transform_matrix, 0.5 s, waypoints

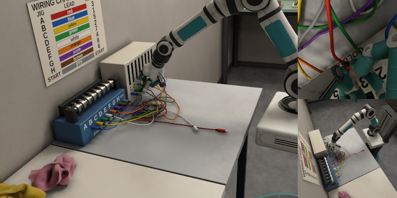R 713 69 49, 50 1 -87, 87 2 50, 18, tips 0 28 100, 26 -8 108, 11 4 140, -11 6 140, -26 -9 108. Camera -70 1227 666, 50 -75 -43, -85 -52 -8
matrix: -0.020 0.866 0.500 0.713 1.000 0.017 0.009 0.069 0.000 0.500 -0.866 0.049; gripper: 0.018; thumb: 0.000 0.028 0.100; index: 0.026 -0.008 0.108; middle: 0.011 0.004 0.140; ring: -0.011 0.006 0.140; little: -0.026 -0.009 0.108

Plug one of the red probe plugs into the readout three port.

matrix: -0.034 0.846 0.532 0.720 0.999 0.019 0.033 0.071 0.018 0.532 -0.846 0.052; gripper: 0.003; middle: -0.006 0.003 0.132; ring: 0.007 0.002 0.131; little: -0.026 -0.009 0.109
